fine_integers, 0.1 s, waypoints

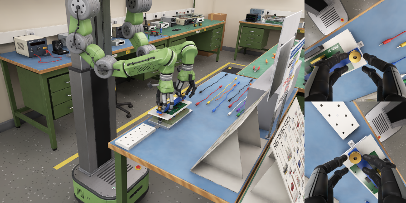R 443 -46 904, 0 0 -100, -80 60 0, 36, tips 18 -26 147, 18 26 147, -18 26 147, -18 -26 147. L 447 152 903, 0 0 -100, 52 86 0, 35, tips 19 26 146, 18 -26 146, -18 -25 146, -18 25 146. Base. Camera 1042 -1012 1472, -52 74 -43, 81 58 3
44272,-4621,90352,-14011,28116,0,3648,1814,-2634,14684,1842,2614,14677,-1842,2581,14669,-1842,-2572,14658,44712,15167,90301,-8405,-30233,19,3536,1866,2569,14625,1842,-2567,14639,-1842,-2539,14641,-1842,2536,14642,0,0,0

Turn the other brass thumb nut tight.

43818,-4341,90317,-18295,25574,47,3712,1910,-2571,14678,1842,2598,14679,-1842,2545,14675,-1842,-2461,14612,44912,15726,90240,-3538,-31181,-30,3579,1867,2721,14656,1842,-2660,14719,-1842,-2491,14589,-1842,2566,14649,-34,3,1
